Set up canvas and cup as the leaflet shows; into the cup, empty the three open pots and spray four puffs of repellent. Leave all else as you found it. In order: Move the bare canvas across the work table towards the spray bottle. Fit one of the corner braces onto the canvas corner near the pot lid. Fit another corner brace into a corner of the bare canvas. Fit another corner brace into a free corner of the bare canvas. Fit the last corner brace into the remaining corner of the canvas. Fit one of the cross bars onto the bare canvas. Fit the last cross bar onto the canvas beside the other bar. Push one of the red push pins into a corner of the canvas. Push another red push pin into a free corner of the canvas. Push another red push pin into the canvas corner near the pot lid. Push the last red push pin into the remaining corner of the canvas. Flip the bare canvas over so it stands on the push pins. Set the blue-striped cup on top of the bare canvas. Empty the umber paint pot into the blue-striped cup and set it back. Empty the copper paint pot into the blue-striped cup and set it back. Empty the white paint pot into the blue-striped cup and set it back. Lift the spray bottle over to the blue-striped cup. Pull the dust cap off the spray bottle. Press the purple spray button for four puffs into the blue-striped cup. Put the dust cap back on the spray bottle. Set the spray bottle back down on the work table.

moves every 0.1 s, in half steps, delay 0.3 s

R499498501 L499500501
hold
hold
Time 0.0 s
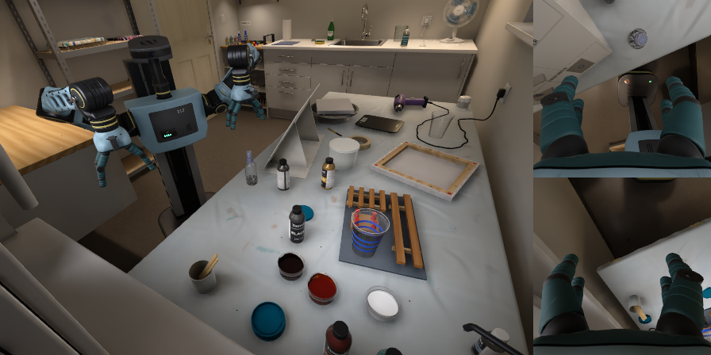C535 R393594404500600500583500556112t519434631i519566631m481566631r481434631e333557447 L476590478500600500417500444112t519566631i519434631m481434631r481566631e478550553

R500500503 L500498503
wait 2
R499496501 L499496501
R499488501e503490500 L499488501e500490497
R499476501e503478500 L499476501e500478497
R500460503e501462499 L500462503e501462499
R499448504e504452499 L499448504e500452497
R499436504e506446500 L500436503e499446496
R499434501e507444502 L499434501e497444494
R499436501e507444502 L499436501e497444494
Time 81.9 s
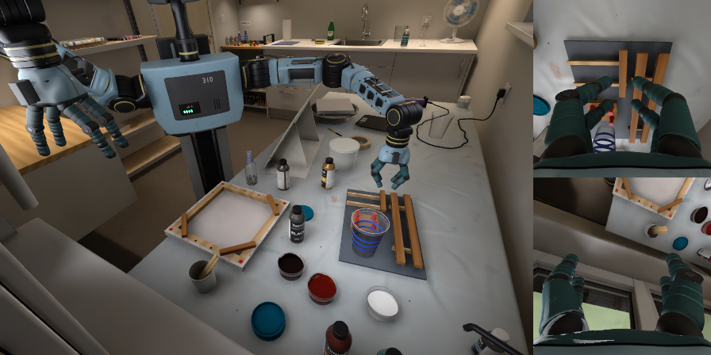C535 R413548353500600500599500483112t519434631i519566631m481566631r481434631e363510409 L589623414501600499595499467025t519521631i519479631m481479631r481521631e557552483

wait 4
L496498501
L494498500
hold
hold
hold
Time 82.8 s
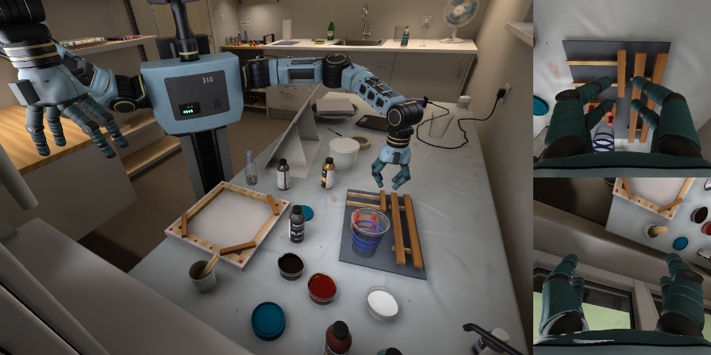C535 R413548354500600500599500483112t519434631i519566631m481566631r481434631e363510409 L589623414501600499595499467025t519521631i519479631m481479631r481521631e557552482

L496514501
L493532501
L491558503
L490574501
L491568503
L494550503
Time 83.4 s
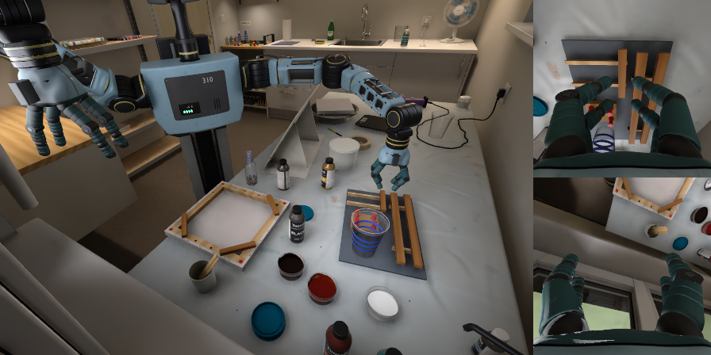C535 R413547354500600500599500483112t519434631i519566631m481566631r481434631e363510409 L589625413501600499595499467025t519521631i519479631m481479631r481521631e557552482

L497532503
L499522501
L499516501
L497510500
hold
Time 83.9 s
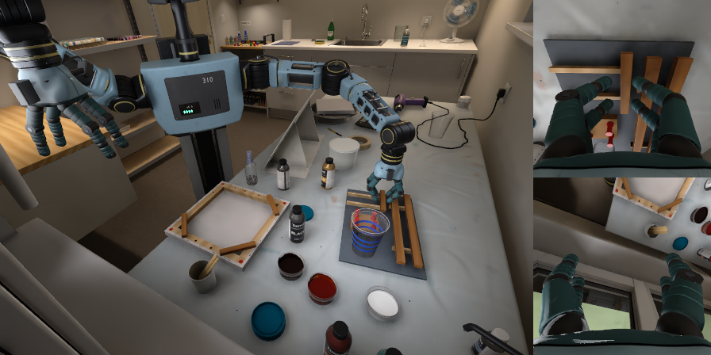C535 R413548354500600500599500483112t519434631i519566631m481566631r481434631e363510409 L588638413501600499595499467025t519521631i519479631m481479631r481521631e556558479

hold
hold
Lt500496500i500504500m500504500r500495500
hold
Lt500496500m500504500r500495500
Lt500495500i500504500m500504500r500495500
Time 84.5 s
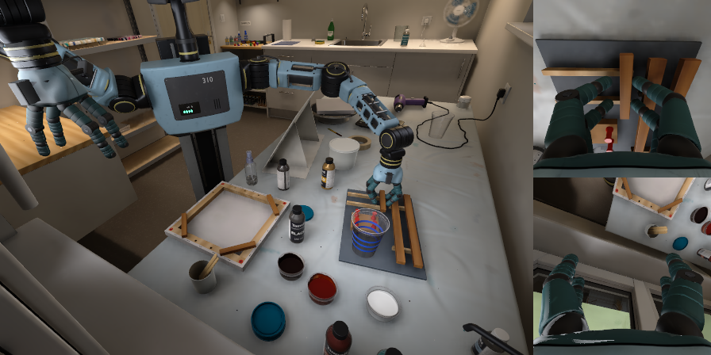C535 R413548354500600500599500483112t519434631i519566631m481566631r481434631e363510409 L588640413501600499595499467025t519521631i519479631m481479631r481521631e556558479

Li500504500m500504500r500495500
Lt500495500m500504500r500495500
Lt500499500i500500501m500501500r500499500
Lt500485493i500522489m500523489r500477488
Lt500472483i500541471m500541471r500459470
